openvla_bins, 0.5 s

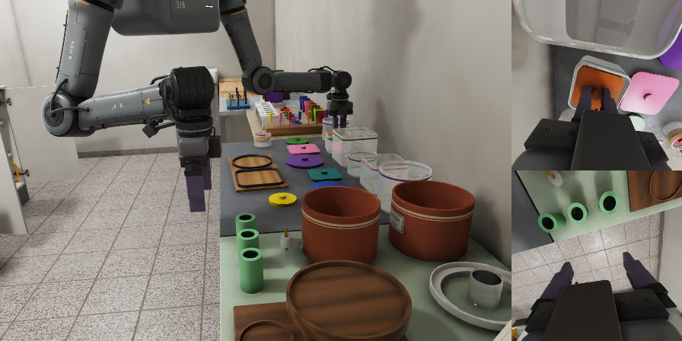R -108 46 773, 4 94 34, 0 34 -94, 94. L 340 -159 1606, 4 94 34, -99 7 -8, 21. Base. Camera 488, -4 -94 -34

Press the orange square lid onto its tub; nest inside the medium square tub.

128 128 128 128 128 128 255 128 134 130 128 128 128 96 128 128 128
